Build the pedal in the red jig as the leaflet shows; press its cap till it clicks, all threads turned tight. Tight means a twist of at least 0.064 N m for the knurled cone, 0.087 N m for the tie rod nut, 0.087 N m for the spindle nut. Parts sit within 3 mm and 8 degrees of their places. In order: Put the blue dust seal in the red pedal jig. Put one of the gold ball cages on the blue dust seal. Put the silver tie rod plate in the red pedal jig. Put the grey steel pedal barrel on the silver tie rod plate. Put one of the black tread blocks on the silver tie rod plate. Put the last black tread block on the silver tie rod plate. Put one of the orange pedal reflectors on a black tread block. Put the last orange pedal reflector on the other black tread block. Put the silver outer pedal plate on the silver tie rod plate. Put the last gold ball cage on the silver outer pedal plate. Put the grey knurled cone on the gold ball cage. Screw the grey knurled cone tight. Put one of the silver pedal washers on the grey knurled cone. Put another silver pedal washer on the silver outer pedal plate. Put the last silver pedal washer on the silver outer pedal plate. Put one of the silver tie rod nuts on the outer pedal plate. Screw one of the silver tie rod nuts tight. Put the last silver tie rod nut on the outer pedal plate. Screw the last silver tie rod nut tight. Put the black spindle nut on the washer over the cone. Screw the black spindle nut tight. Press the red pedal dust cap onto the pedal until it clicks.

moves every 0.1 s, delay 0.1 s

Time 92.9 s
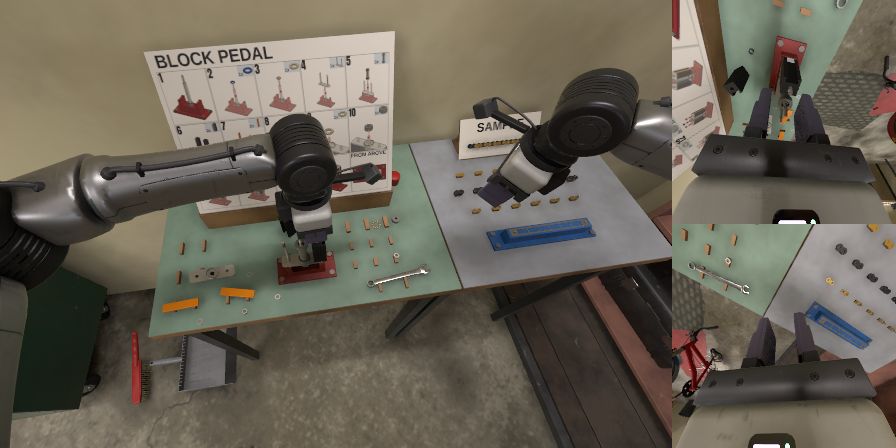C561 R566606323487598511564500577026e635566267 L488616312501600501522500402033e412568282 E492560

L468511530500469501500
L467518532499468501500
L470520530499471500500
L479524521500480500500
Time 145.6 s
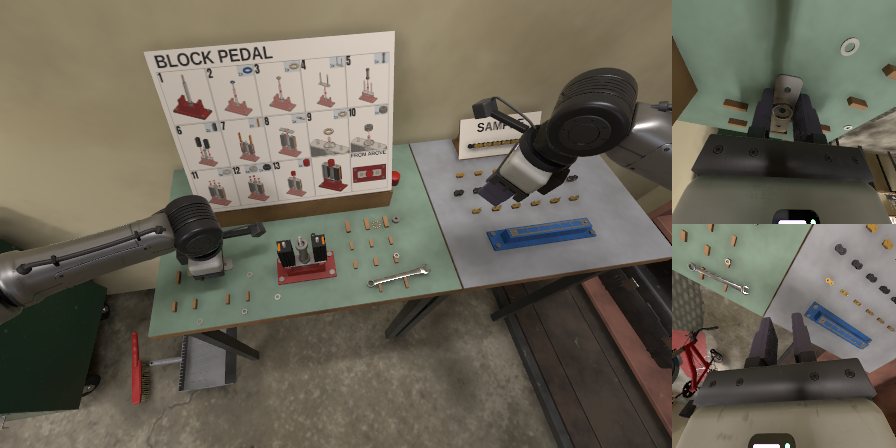C561 R565606323487598512565500576021e635573268 L434652308483599500524504403026e379585260 E492560

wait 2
L500491500500500500496
L500480500
L500469500
L500465500
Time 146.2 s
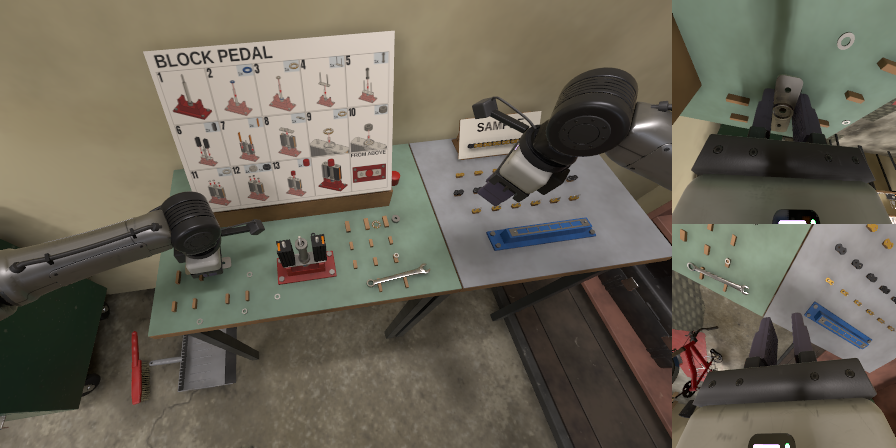C561 R565606323487598512565500576021e635573268 L434649308483599500524505403026e378583260 E492560

L503463500
L507464501500500499500e500481502
L516466501e507482508
Re500502500 L524468500500501498500e512485512
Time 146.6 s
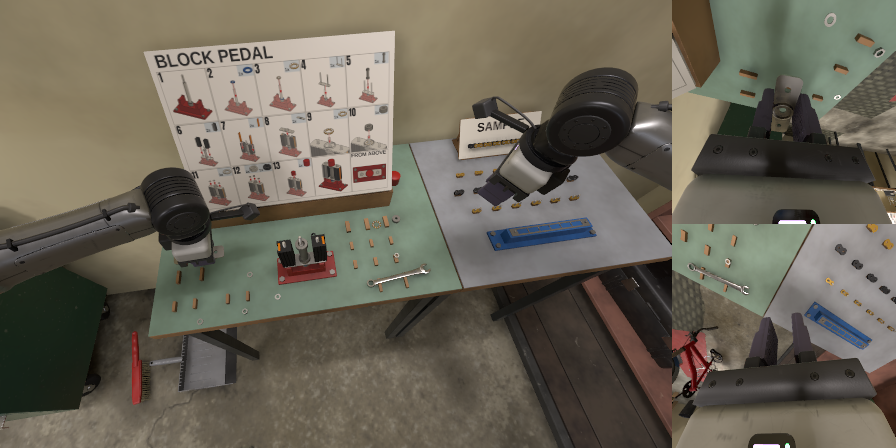C561 R565606323487598512565500576021e635573268 L435634308484599501524505403026e377576260 E492560

L537473500500502496500e517488517
L548479500499503495500
L554481500499503495500
L556483501500503495500
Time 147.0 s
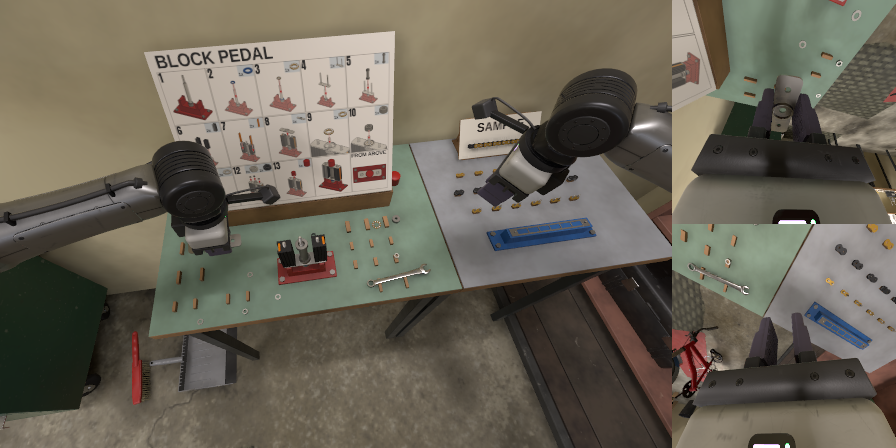C561 R565606323487598512565500576021e635574268 L449622308489599501522503403026e384571267 E492560

L555484501500503494500
L554485500500504494500
L551487500500503495500e534496519
L545492500500503496500e532496516
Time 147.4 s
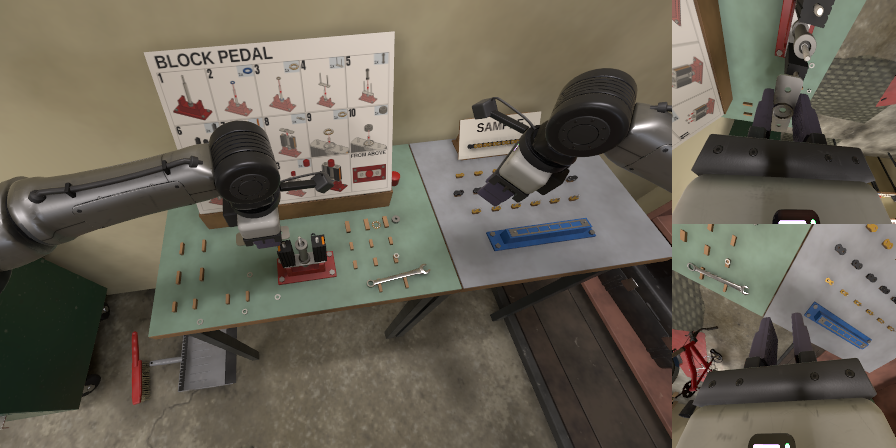C561 R565606323487598512565500576021e635574268 L472616308496600501518501402026e399570276 E492560

L528502501500502497500e519501509
L511512500e506508503
L501511499e500506500
hold
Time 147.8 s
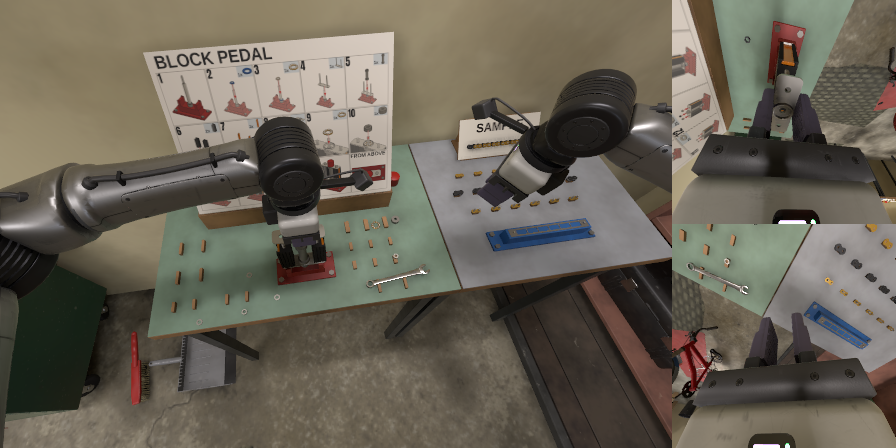C561 R565606323487598512565500576021e635574268 L485616308500600500515500401026e408570281 E492560

hold
hold
hold
hold
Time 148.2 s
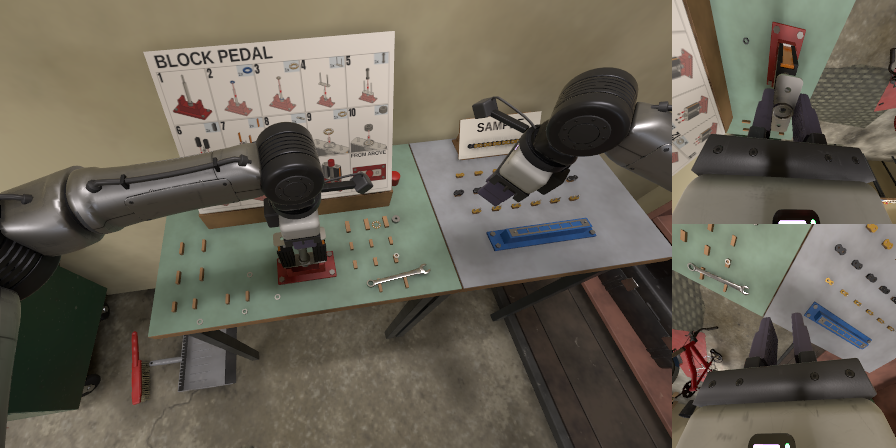C561 R565606323487598512565500576021e635574268 L485617308500600500515500401026e408571281 E492560

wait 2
L500503501
L499507501500500499500
L499509501
L500509500
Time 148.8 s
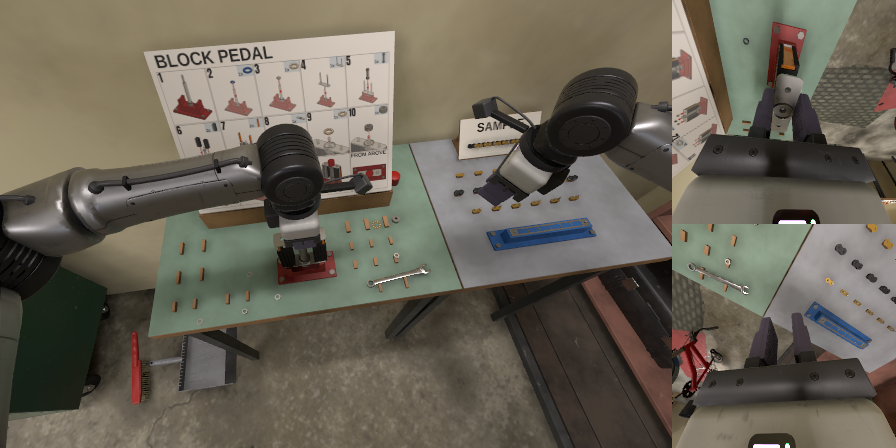C561 R565606323487598512565500576021e635574268 L485618308501600500515500401026e408572281 E492560

L500508501
L500508500
L500505500
hold
